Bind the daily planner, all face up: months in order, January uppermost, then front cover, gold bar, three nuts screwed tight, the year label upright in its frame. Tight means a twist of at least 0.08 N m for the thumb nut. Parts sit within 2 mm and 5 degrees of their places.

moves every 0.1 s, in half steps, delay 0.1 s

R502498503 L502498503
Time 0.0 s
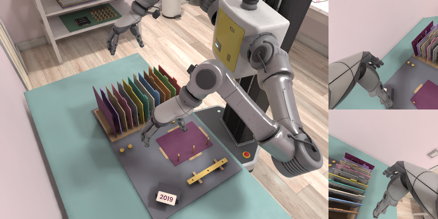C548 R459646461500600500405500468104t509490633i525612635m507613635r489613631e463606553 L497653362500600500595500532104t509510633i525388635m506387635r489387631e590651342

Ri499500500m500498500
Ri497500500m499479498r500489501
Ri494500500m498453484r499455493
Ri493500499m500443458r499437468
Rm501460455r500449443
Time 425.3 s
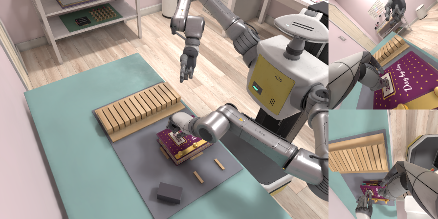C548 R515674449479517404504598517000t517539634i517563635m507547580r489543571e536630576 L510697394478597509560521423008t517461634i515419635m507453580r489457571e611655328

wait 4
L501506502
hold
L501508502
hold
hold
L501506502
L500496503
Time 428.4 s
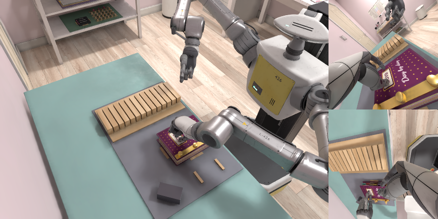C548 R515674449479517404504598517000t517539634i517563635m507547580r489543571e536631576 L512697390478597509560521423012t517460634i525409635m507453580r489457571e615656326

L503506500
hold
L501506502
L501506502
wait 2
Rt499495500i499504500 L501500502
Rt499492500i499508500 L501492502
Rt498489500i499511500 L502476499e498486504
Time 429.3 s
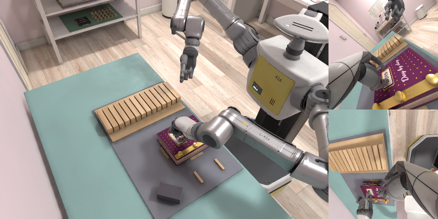C548 R515674449479517404504598517003t516536634i517565635m507547580r489543571e536631576 L512697389478597509560521423012t517459633i525409635m507453580r489457571e615656326

Rt498489500i499511500 L504458495
Rt498489500i499511500 L506444484
Rt498489500i500511500 L509438471
Rt499492500i500509500 L511430453
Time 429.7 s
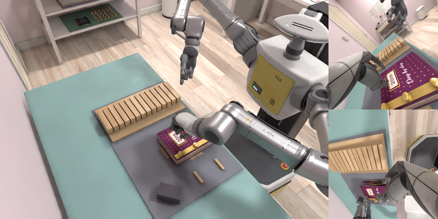C548 R515674449479517404504598517024t514523634i516579635m507547580r489543571e536630576 L512688387478597509560521423013t517460634i525409635m507453580r489457571e616653326

Rt499495500i500505500 L515426442
L516428440e517480500
L513436446e511480502
L511452460e504486502
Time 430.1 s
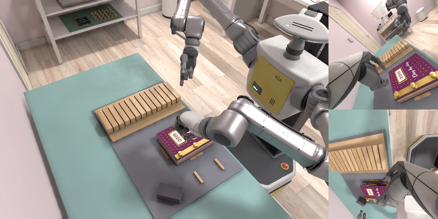C548 R515674449479517404504598517034t513516634i516586635m507547580r489543571e536630576 L515673375478597510560521423013t517460634i525409635m507453580r489457571e620649326

L507470475e500492503
L503486488
hold
hold
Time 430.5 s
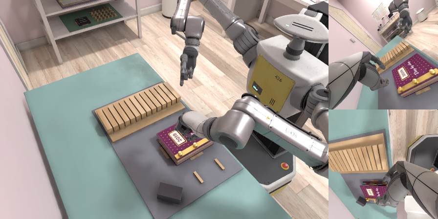C548 R515674449479517404504598517034t513516634i516586635m507547580r489543571e536630576 L516668370478597509560521423013t517460634i525409635m507453580r489457571e622647326

hold
hold
hold
R501498502 L501498502
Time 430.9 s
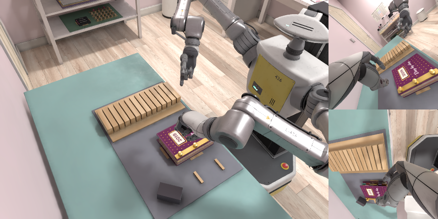C548 R515674449479517404504598517034t513516634i516586635m507547580r489543571e536630576 L516668370478597509560521423013t517460634i525409635m507453580r489457571e622646326

hold
hold
hold
hold
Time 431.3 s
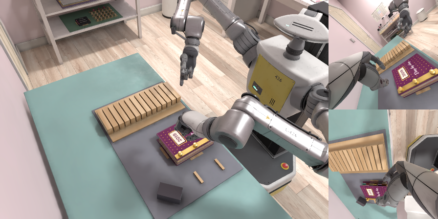C548 R515674449479517404504598517034t513516634i516586635m507547580r489543571e536631576 L516668370478597509560521423013t517460634i525409635m507453580r489457571e622646326

done
